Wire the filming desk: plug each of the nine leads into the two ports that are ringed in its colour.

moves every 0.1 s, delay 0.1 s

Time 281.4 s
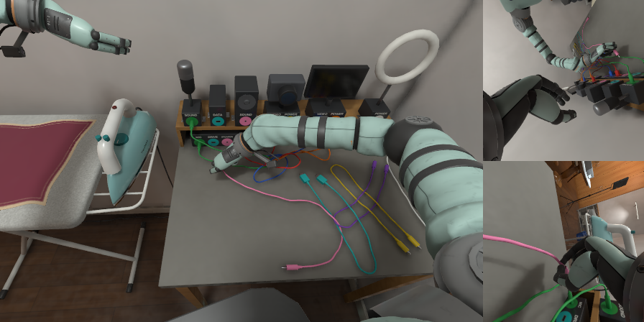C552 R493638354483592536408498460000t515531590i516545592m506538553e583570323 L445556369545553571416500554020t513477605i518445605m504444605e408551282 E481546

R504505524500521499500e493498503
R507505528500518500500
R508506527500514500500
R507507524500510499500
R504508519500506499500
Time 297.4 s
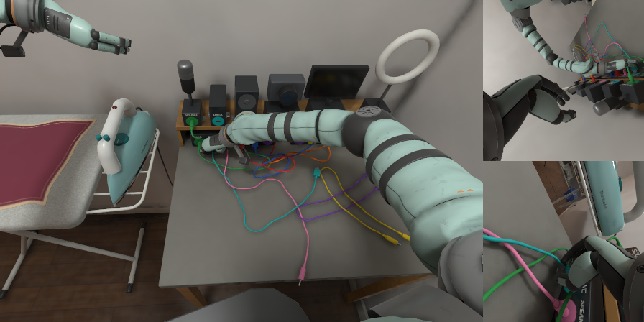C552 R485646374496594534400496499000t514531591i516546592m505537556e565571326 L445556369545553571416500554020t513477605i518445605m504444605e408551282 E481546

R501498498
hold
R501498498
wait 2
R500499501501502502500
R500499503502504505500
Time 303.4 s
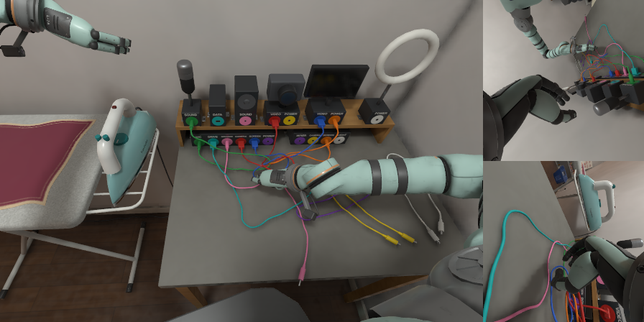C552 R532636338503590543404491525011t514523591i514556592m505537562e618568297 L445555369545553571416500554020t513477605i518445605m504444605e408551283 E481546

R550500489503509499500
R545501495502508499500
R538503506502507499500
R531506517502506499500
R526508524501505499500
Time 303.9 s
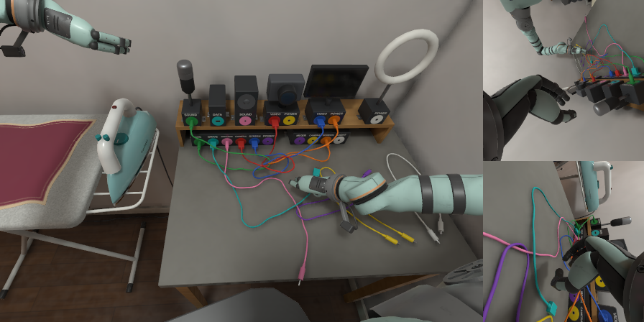C552 R556638340511588546408491538011t514523591i514556592m505537562e627559285 L445556369545553571416500554020t513477605i518445605m504444605e408551283 E481546

R522508528501504499500
R520507528502503499500
R518506525501503499500
R514504519501503499500
R509502512
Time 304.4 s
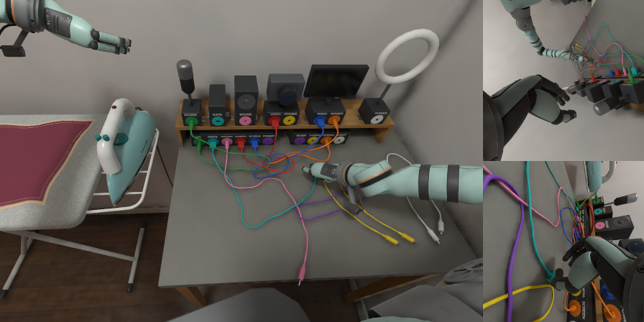C552 R567643354515587546410492543011t514523591i514556592m505537562e626561286 L445556369545554571416500554020t513477605i518445605m504444605e408551283 E481546

R504500505
hold
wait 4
R499499499
hold
hold
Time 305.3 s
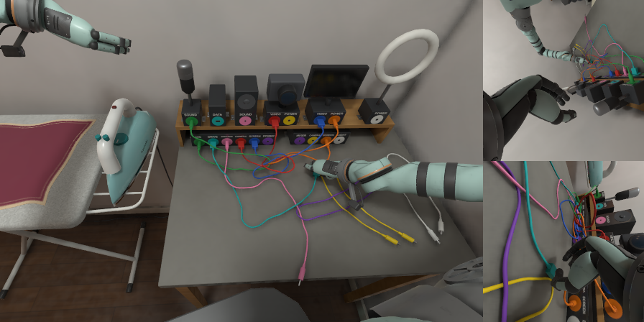C552 R568643355515587546410492544011t514523591i514556592m505537562e626561287 L445556369545554571416500554020t513477605i518445605m504444605e408551283 E481546

hold
R500502498
R500507498500499500500
R500512498
R500514499
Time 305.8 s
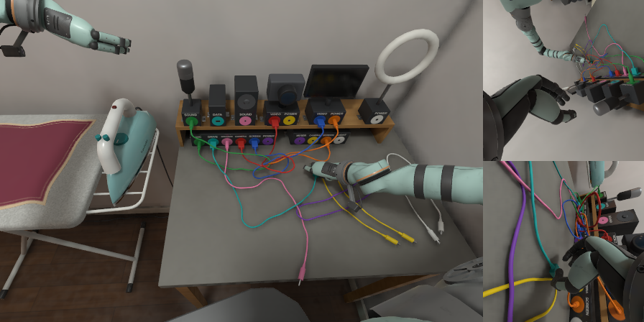C552 R568648355514587546410492543011t514523591i514556592m505537562e626564287 L445556369545554571416500554020t513477605i518445605m504444605e408551283 E481546

R499511499
R499506499
R499502499
R500501499
hold
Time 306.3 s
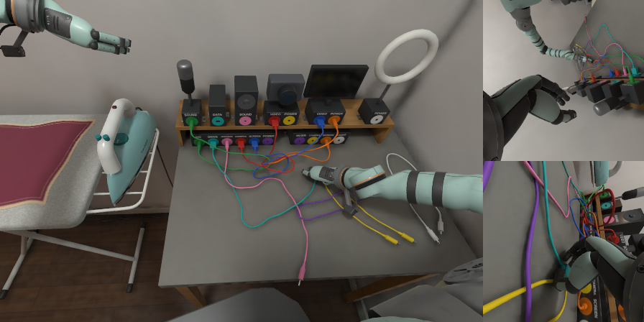C552 R568650356515587547410492543010t513524590i514556592m505537562e625568287 L445556369545553571416500554020t513477605i518445605m504444605e408551283 E481546

Rt502500501
Rt502502501i500497500
Rt502504501i501495500
Ri501495500
Ri501495500
Ri500495500
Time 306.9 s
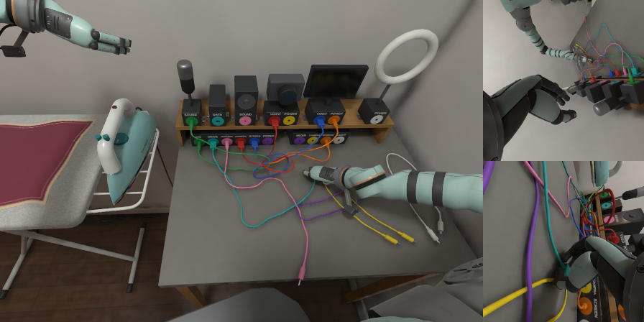C552 R568650355515587546410492543004t513527590i515550592m505537562e625568287 L445556369545553571416500554020t513477605i518445605m504444605e408551283 E481546

Rt501502500i500495500
Rt501502500i500495500
Rt501503500i501495500
Rt501503500i501495500
Rt501504501i501495500
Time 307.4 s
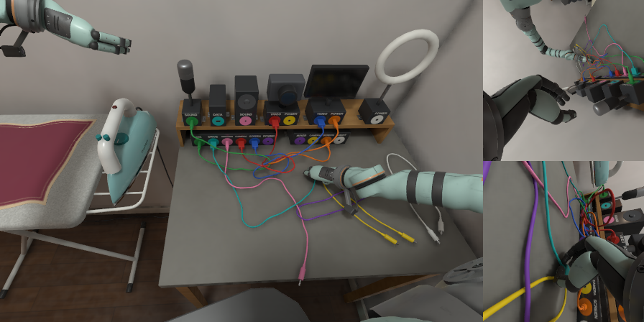C552 R567650356514587547410492543000t514529590i516545592m505537562e625568287 L445556369545553571416500554020t513477605i518445605m504444605e408551283 E481546

Rt501500500i500499500
Rt501503498i501496498m500500499
Rt501506497i501494496m500500497
hold
R501500498m500500497
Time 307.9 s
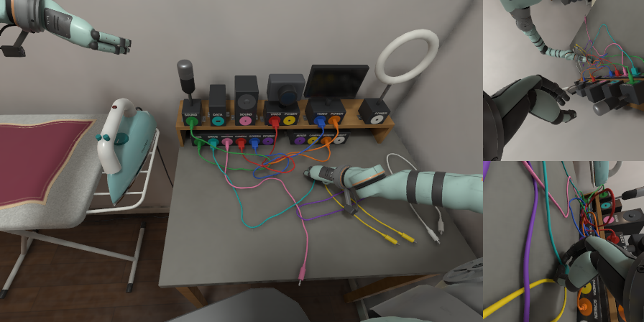C552 R567650355514587547410492543000t514531590i516545591m505537560e625568287 L445556369545553571416500554020t513477605i518445605m504444605e408551283 E481546

R501497498i501494498m500500497
R501493499
R500483499t501504499m500500497
R499476498t501503499i500496498
R499477498t501502499i500497498
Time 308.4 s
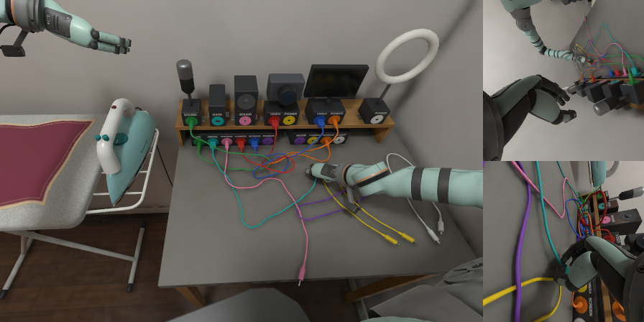C552 R567645355515587546410492543000t515530591i517544592m506537556e626562287 L445555369545554571416500554020t513477605i518445605m504444605e408550283 E481546

R500483499
R500491499m500500501
R500496499t500503499
hold
hold
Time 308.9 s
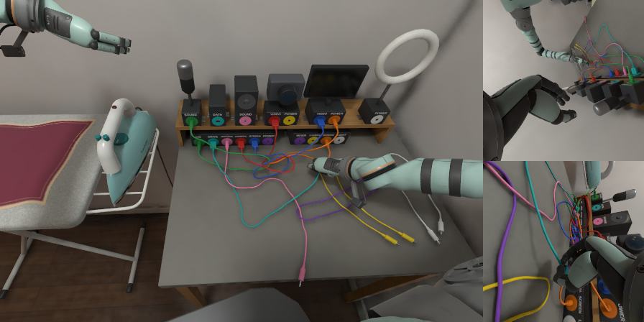C552 R568640355514587546410492543000t514530591i516544592m506537556e626558287 L445556369545554571416500554020t513477605i518445605m504444605e408550283 E481546

R494495493500499500500
R488491486500497500500
R480486477499496500500
R472482469499495501500e500489502
R467479464498494501500
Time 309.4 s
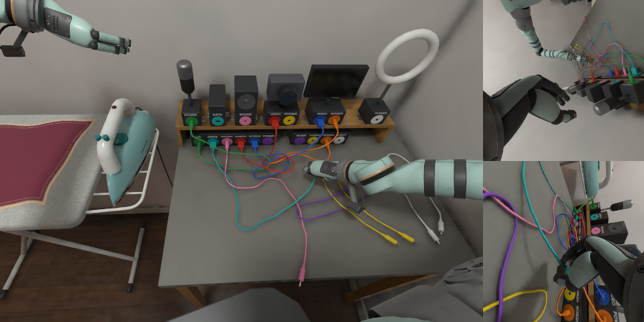C552 R559635346511588546408492538000t514530591i516544592m506537556e627555287 L445556369545554571416500554020t513477605i518445605m504444605e408551283 E481546

R465478463498493501500t500504498i500496498
R464479466498493501500m500500499
R462481473498493501500t501505498i501495497m500500498
R457486488498493501500t501506498i501494497
R453490503498493501500t501505498i501495497m500501498
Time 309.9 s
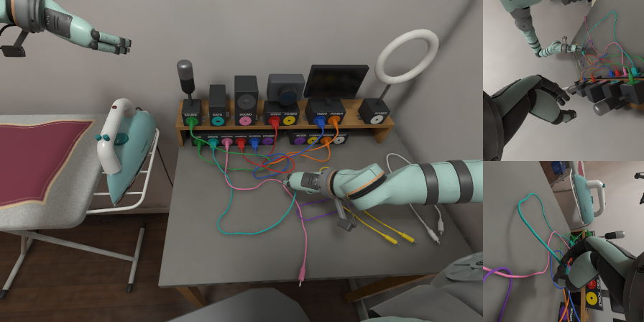C552 R538626332505590544404492526000t514530590i516544592m506537555e624557292 L445555369545553571416500554020t513477605i518445605m504444605e408551283 E481546

R451493513497492501500t500503499i500497498
R449494518497492501500m500500501
R448494519498493501500t501504498i501496498
R449494519498493501500
R451495519498493501500t501505498i501495497m500500499
